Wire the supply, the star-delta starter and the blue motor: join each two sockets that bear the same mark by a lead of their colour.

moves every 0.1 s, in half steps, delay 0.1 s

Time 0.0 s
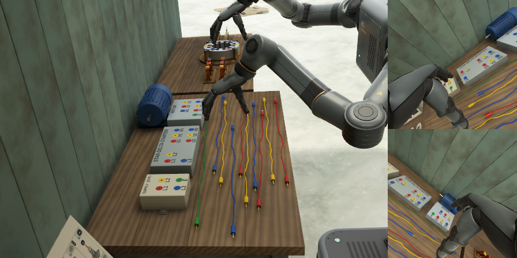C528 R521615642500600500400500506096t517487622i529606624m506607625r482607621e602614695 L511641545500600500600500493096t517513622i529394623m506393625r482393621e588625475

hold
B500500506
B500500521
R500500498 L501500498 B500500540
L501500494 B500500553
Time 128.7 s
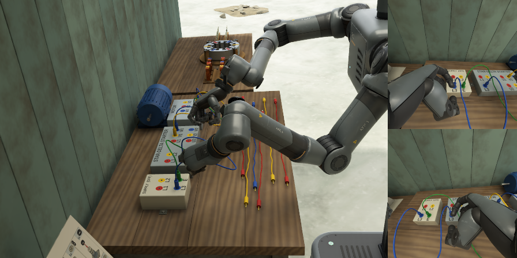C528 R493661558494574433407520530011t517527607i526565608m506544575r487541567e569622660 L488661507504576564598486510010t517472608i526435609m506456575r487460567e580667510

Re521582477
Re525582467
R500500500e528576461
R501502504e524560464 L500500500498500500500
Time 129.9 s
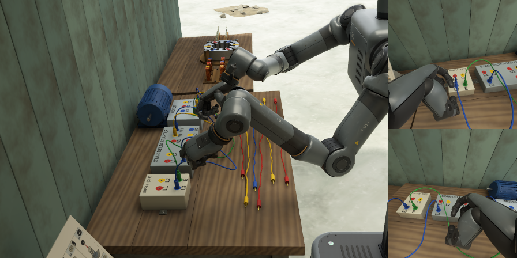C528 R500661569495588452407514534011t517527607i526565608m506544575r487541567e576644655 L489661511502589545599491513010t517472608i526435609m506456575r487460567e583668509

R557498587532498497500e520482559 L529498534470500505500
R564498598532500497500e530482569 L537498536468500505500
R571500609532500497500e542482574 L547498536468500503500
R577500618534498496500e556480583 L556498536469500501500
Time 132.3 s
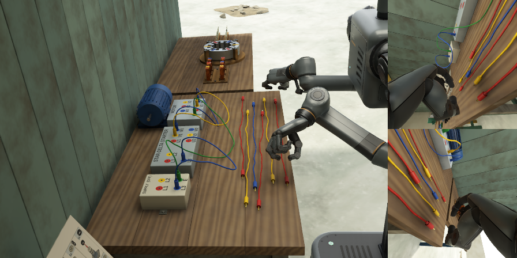C528 R569685679504574568406481527011t517527607i526565608m506544575r487541567e677669650 L552682530488573432598520505010t517472608i526435609m506456575r487460567e640679503

R501526504514500499500 L502536501486500501500
R500518500508500500500 L500524500
R502512500 L500512500498500500500
L500506500
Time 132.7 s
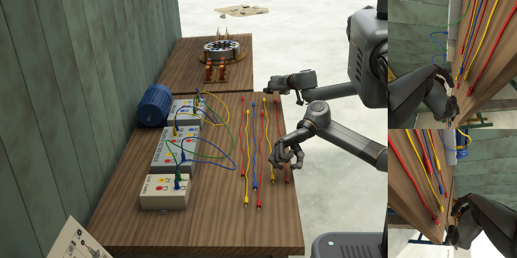C528 R570691681505564576405479524011t517527607i526565608m506544575r487541567e679668650 L553690530488564424598521502010t517472608i526435609m506456575r487460567e641678501

L500502500
hold
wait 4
R500498500
hold
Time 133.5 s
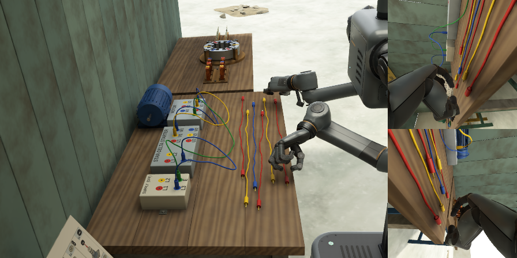C528 R570692681505564576405479524011t517527607i526565608m506544575r487541567e679668650 L554690530488564424598521502010t517472608i526435609m506456575r487460567e642678501

hold
R500504498 L500504500
R498510499500498500500 L500510500500498500500
R498520499 L500518498
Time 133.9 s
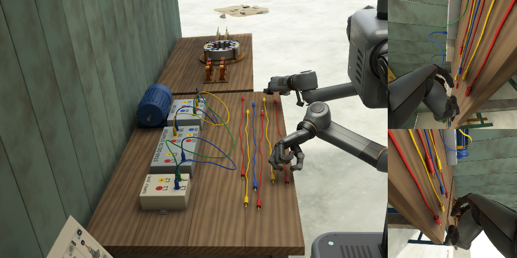C528 R570692681505564576405479524011t517527607i526565608m506544575r487541567e679668650 L553691530488564424598521502010t517472608i526435609m506456575r487460567e642678501

R498528499 L500526498500498500500
R498534499500498500500 L500534500500498500500
R500534498 L500536500
R500530500 L500530500
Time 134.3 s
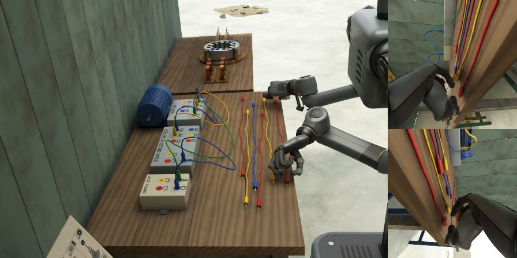C528 R569698680504564576405479523011t517527607i526565608m506544575r487541567e679668650 L553696530489564424598521504010t517472608i526435609m506456575r487460567e642678501

R500522500 L500522500
R500512500
Rt501500501 L500506500
Rt502501500i500498499m500500499
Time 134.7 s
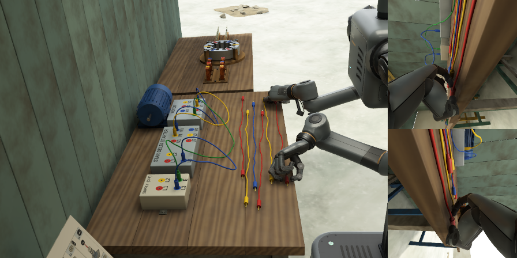C528 R570702680503564577405478522010t516528607i526565608m506544575r487541567e679668650 L553701530489564424598522504009t517472607i526435609m506456575r487460567e642678501

R500508502500500498500t502505499i499494498m500500497r500500497 Lt501501501
Rt502509497i499490496 L500504500500500498500
Ri499492497m500500497r500500497 Lt501502501
Rt502504499i500496499m500500497r500500497
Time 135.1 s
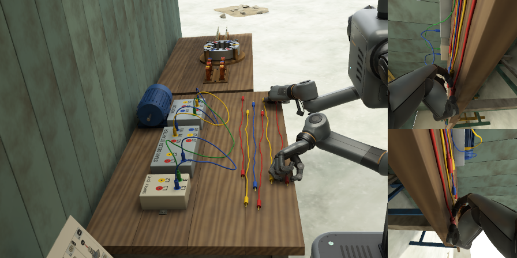C528 R569702680504564577405479522004t517532606i525561606m506544573r487541565e679668650 L554701530489564424598522504009t517471607i526435609m506456575r487460567e642678501

Rt500498502i500501502m500500497r500500497
Rt500495502i500504503m500500497r500500497 Lt502502501
R502504500t500496502i500502502r500501499 Lt501498501i500504500
R500502502t501500500i500500501 L500500500t501496500i500505500
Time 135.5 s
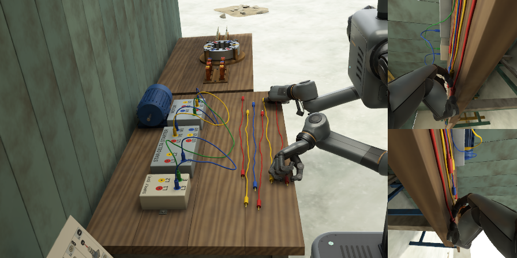C528 R569702680503564577405479522002t517533606i525560606m506544569r487541561e679668650 L553701530489564424598521504009t517472607i526435609m506456575r487460567e642678501

R500498502t501505499i499495499m500500499r500501499 L500498500
Rt501507498i499494498m500500498r500501498 L498498499i499505500
Ri500494499m500500497r500501497 Li500505500
Rt501503500i500497500m500500497 L500498500t500499500i500505500
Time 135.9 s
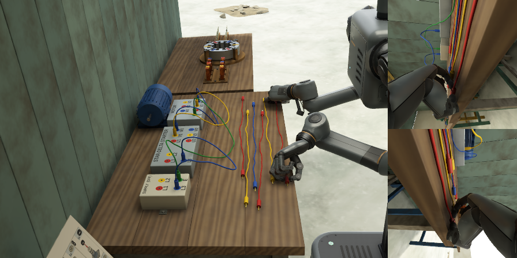C528 R570702680504564576405479522001t517534606i525558607m506544567r487542560e679668650 L553700530489564424598521504003t517468607i525440609m506456575r487460567e642678501

Rt501501500i500498500m500501498r500500498 Lt500502500i500501499
Lt500499499i500502498m500500499r500500499
Rt501503499i500497499 Lt501496498i500503497m500500497r500500497
Rr500500501 Lt501494498i500504498
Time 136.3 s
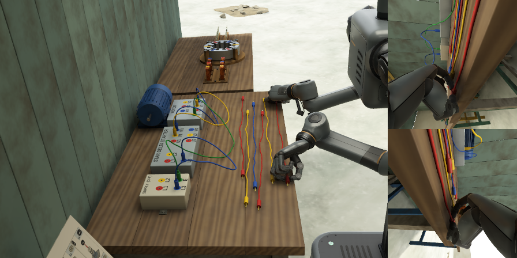C528 R570701680504564577405479522001t517534607i525558608m506545564r487542557e679668650 L553700530489564424598521504003t517469607i525443608m506456575r487460567e642678501

Lt501493498i500505498m500500497r500500497
Li500506498m500500497r500500497
Lm500500497r500500497
Lt501494498i500507497m500500497r500500497
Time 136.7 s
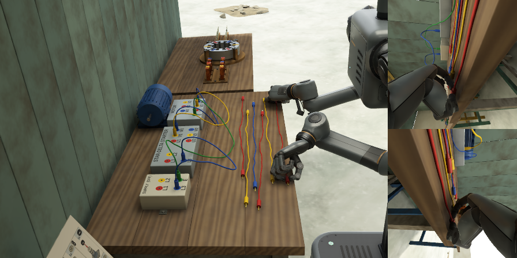C528 R570701680504564577405479522001t518534607i525558608m506545564r487542558e679668650 L553700530489564424598521504001t517467607i525443609m506456571r487460563e642678501

Lt501493497i499508496m500500497r500500497
Lm500500497
Lt501492497m500500497r500499498
Lm500500497r500499498
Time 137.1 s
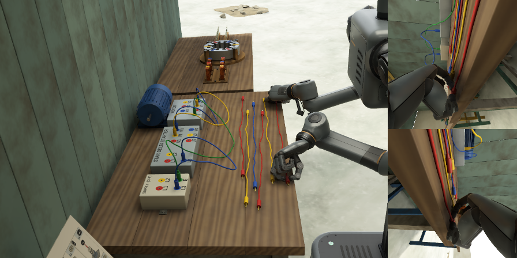C528 R570701680504564577405479522001t518534607i525558608m506545564r487542558e679668650 L553700530489564424598521504000t517467607i525444609m506456567r487460559e642678501

Rm500500501 Lm500499498
R500494500t501506498i500494497 L500496500t503486493i499514491r500498499
R500486500498500500500t501510496i499491495 L500490500502500500500t504479488i498520485
R496470501491498498500i499490495m500500499r500500499 L498478500506500499500
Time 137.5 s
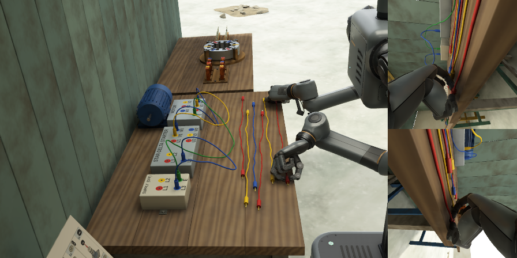C528 R570701680504564577405479522001t517534607i525558608m506545565r487542558e679668650 L553700530489564424598521504001t516467607i525444609m506455564r487458557e642678501

R495452503485496495500t501511496e497498513 L496466501512500499500t504483492i499517489m500499499r500499499
R483428506478494495500t502511496i499489494e480504521 L489450505518500498500t504487495i499513492m500499498r500499498
R471410509470492495500m500500499e455516527 L482436510524500498500t504488495i499512492m500500499r500500499e482508521
R455400510465490492500t503513494i499487492e418528536 L471424515528500498500e467514534
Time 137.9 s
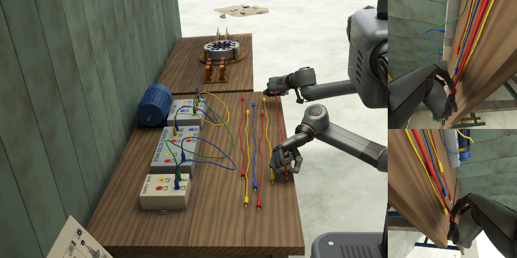C528 R568691681503572569404484522000t516535607i525558609m506545564r487542557e677668652 L552692530490571430598520506001t516466607i525444610m506455563r486457556e642679503

R441396510465488492500t504516492i499485490e377534545 L461416519530500497500e449518555
R424398509463488492500t505518490i499483488 L453412527530500497500e428518572
R410402511463488492500t505520489i499481486r500501499 L444410534530500497500t504486493i499514490
R397418510463488492500t505522487i498479484 L435414538530500497500t504488495i499512492
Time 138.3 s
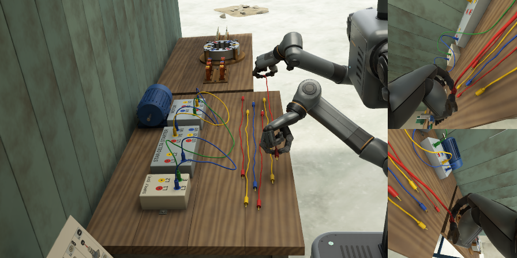C528 R555669683503588548402494516000t516535607i525558609m506545564r487542557e652675661 L545675535492585448598515510000t516466608i525444610m506455563r486457556e631682514

R385434508463488492500 L428424542530500497500e377484564
R380452503465488492500t505520488i498480485 L419436548528500498500e367472527
R376468496466488494500t507522487i498479484 L409448552529500499500t504488494i499513491e372462513
R376484490464490494500i499478483 L404462555531500499500t504485492i499515489e394458514
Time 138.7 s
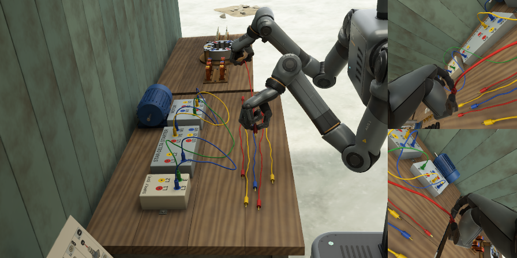C528 R531655684506597523400505507000t514536607i525558609m506545564r486543556e614668667 L529659546494595468599510513001t517466608i525444610m506455563r486457556e605679528

R377496485464490494500 L403474558533500499500t504483491i499517488e414458520
R388502477466490494500 L401488560533500499500t504480489i498519486e428458507
R398502468466490494500 L401498558531500499500t505478487i498521484e428456484
R411502461466490496500 L400502556531498499500t506476485i498523481e431454467
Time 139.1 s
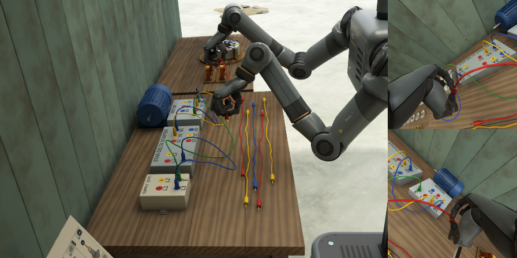C528 R505653680512599496401512497000t514536607i525558609m506545564r486543556e591655665 L508653560497600491599504514000t516466608i525444610m506455563r486457556e584670532

R424504456466490496500 L400502556533498499500e432448463
R440506452466490494500 L406502553533500501500e440448463
R454506451466490494500 L413504549533500501500e452450468
R470504451466490494500 L422506543533500499500e464458486
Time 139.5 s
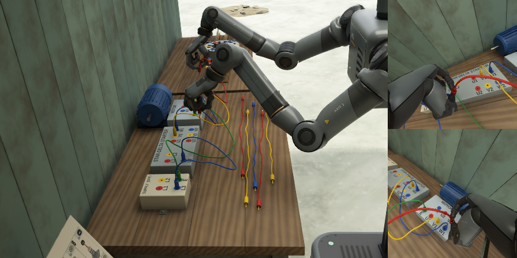C528 R489653670519594471402515484000t514536607i525558609m506545564r486543556e577642661 L486652574499599514599499514000t516466608i525444610m506455563r486457556e569658525

R482504451466490494500 L431508537533498499500e473466492
R489508453468492495500t508519489i498480485 L439518531533498501500e485480495
R492512459472492494500t508515492i499483488m500501498r500500499 L446528525533498501500e495494505
R496520464483494496500t507511495i499487491 L457542520533500499500e501502498
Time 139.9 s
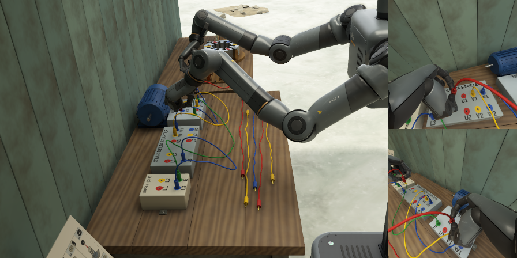C528 R484653659527582450405515473000t514536607i525558609m506545564r486543556e572635657 L471654584502593537599493513000t516466608i525444610m506455563r486457556e562649524

R497532468491498498500t506509496i499488492m500500499 L467554516533500499500e505508486
R498546476496500499500t504510495 L475562508529498499500e512516489
R498556482m500499501r500500501 L484568502522498499500
R499564488 L492568500516498500500
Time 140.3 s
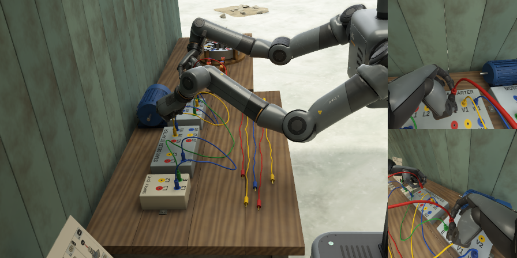C528 R483660651530577443406514469000t518535608i525558609m506545562r486543555e571636655 L463663589504582557599488511000t516466608i525444610m506455563r486457556e562650523

R501564494 L498562499510498500500e515522492
R501556498 L501550498t506480489i498520485e510514489
R500546500 L501540498t506484492i499516488m500499499r500499499e506506488
R500532500t501512494i499489494 L500526500t505489494i499513491e502500489
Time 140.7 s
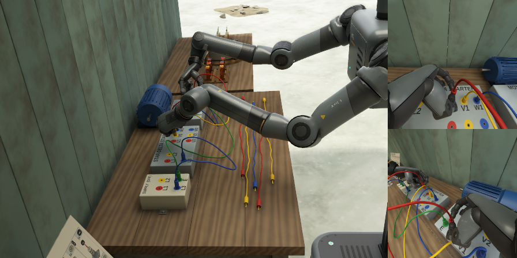C528 R483674650530576443406514469000t518535608i525558609m506545563r486543556e573640653 L462676589504577564598486511000t516466608i525444610m506455563r486457556e565654522

R500520500 L500516500e501502496
R500510500 L500508498500500500500t504488494m500501501r500500501
Rt502513493i499487492
Rt503516492i499485491
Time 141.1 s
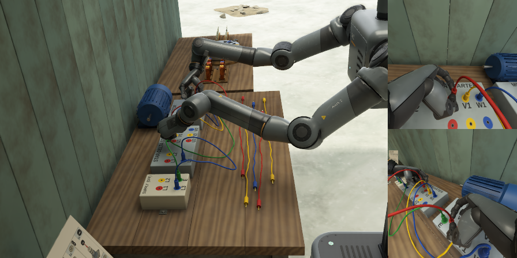C528 R483679649530576443406514469000t517535608i525558609m506545563r486543556e573640653 L462680589504577564599486510001t518467608i525444610m506454562r486456555e565654521

Rt503518490i498483489
Rt504521488i499481487
Rt504522487i498480485
Rt505524485i498478483
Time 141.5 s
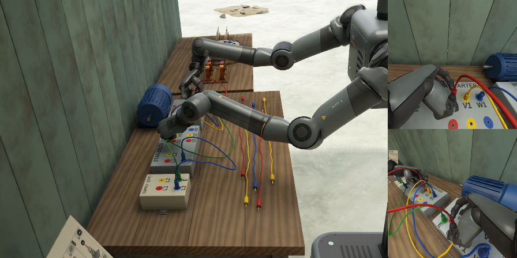C528 R483679649530577443406514469000t516535607i525558609m506545563r486543556e573640653 L462680589504577564599486511001t518467608i525444610m506455563r486456556e566654521

R502500501t506524485 L502500501
R506500501 L508500500 B503500500
R512500499i498477483 L514500499 B507500500
R518502498 L518502498 B510500500
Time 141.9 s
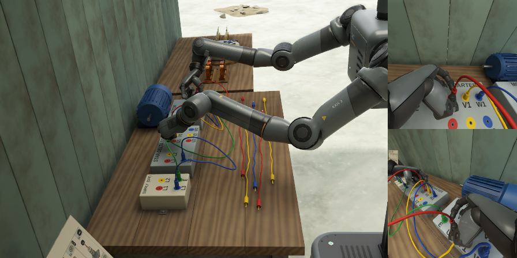C528 R483678649530577443406514469000t514536607i525558610m506545563r486543556e573642653 L462680589504577564599487511001t518467608i525444610m506455563r486456556e566655521

R520502499 L520502497 B512500500
R524502498 L522502497 B512500500
R526500498t507525485i498477482 L524500498 B513500500
R524500498 L525500500 B512500500
